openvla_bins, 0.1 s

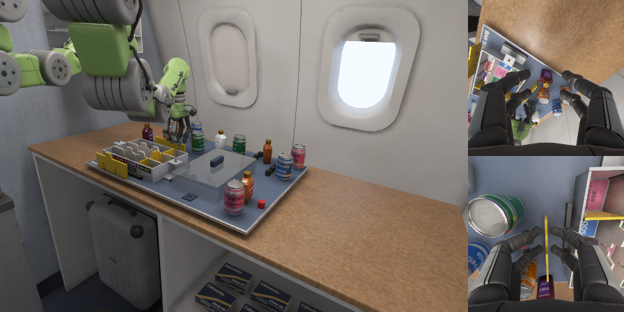R -215 -61 1045, -5 92 38, -53 30 -79, 13, tips 18 -14 146, 18 15 146, -18 15 146, -18 -13 147. L -448 -235 1073, 12 92 38, -4 -38 92, 49, tips 18 33 146, 18 -33 146, -18 -33 146, -18 33 146. Base. Camera 435, 5 -92 -38

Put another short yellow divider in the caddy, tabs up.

128 130 129 128 128 128 12 128 129 128 128 126 128 128 126 128 128 129 127 128 128 128 128 128 128 101 128 128 128 128 128 128 128 128 128 128 128 128 128 128 128
